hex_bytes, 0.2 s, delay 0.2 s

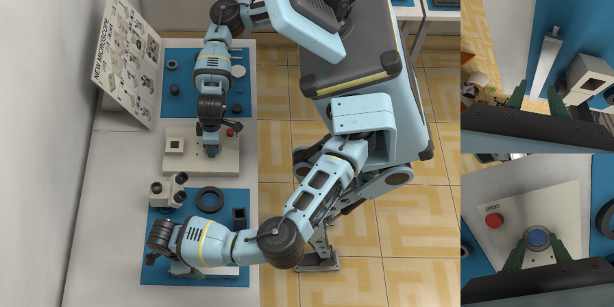R -48 1537 1031, 1 100 -1, -1 -1 -100, 48. L -73 1518 620, 42 91 -1, 2 0 100, 42. Base. Camera 1585, 1 84 55, 100 -1 0

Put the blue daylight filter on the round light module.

83E6EE74F8008008005768008008008008008009F3800800800
